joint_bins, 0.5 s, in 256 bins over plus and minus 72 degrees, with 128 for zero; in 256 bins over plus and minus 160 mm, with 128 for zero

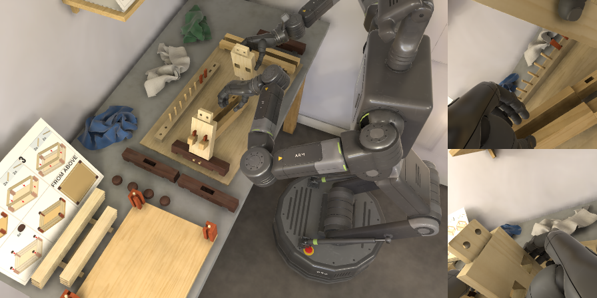R joints 90 75 -109 126 -3 -17 159, 463 -169 197, 24 88 -42, 97 -26 2, 74, tips 14 2 125, 21 91 126, 4 91 125, -12 91 121, -27 90 109. L joints 68 13 -78 109 17 -100 57, 480 -17 129, 27 26 -93, -93 31 -19, 25, tips 15 -27 124, 21 -67 126, 4 -66 125, -13 -67 122, -27 -69 109. Torso joints 287. Base. Camera 245 868 1223, 16 -53 -83, -97 -25 -3

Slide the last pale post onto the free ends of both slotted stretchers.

126 127 130 128 126 128 130 158 129 129 129 128 128 128 128 128 128 128 128 128 128 128 128 128 128 128 128 128 128 128 66 128 128 128 128 128 128 128 128 128 128 128 128 128 128 128 128 128 128 128
